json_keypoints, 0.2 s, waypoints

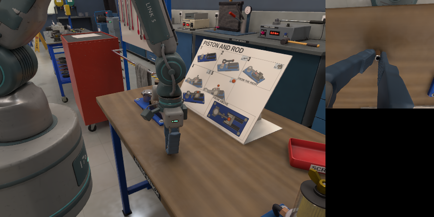R 436 -38 21, 0 0 -100, 1 100 0, 12. Camera 336 -566 417, 13 89 -44, 99 -16 -3
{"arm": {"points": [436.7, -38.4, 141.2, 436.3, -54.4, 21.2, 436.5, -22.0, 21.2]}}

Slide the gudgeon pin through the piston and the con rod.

{"arm": {"points": [436.8, -37.8, 153.0, 436.4, -51.1, 33.0, 436.4, -24.0, 33.1]}}
